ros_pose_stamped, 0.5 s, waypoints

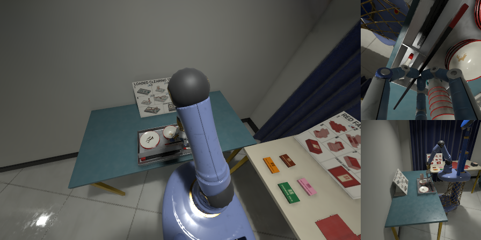R 395 25 894, 1 -1 -100, 100 1 1, 4, tips 0 -12 133, 7 5 133, -8 5 133. Base. Camera 14 134 1601, 61 -14 -78, -23 -97 0
pose: {position: {x: 0.3949, y: 0.0253, z: 0.8935}, orientation: {x: 0.705, y: 0.709, z: 0.002, w: 0.006}}
gripper: {position: 0.0043}
thumb: {thumb_x: 0.0000, thumb_y: -0.0124, thumb_z: 0.1334}
index: {index_x: 0.0069, index_y: 0.0054, index_z: 0.1329}
middle: {middle_x: -0.0076, middle_y: 0.0054, middle_z: 0.1327}
base: {forward: 0.0000, left: 0.0000, turn_left: 0.000}

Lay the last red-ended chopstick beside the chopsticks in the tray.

pose: {position: {x: 0.3803, y: 0.1924, z: 0.8643}, orientation: {x: 0.707, y: 0.707, z: 0.004, w: 0.004}}
gripper: {position: 0.0005}
thumb: {thumb_x: 0.0000, thumb_y: -0.0098, thumb_z: 0.1319}
index: {index_x: 0.0068, index_y: 0.0039, index_z: 0.1321}
middle: {middle_x: -0.0063, middle_y: 0.0038, middle_z: 0.1319}
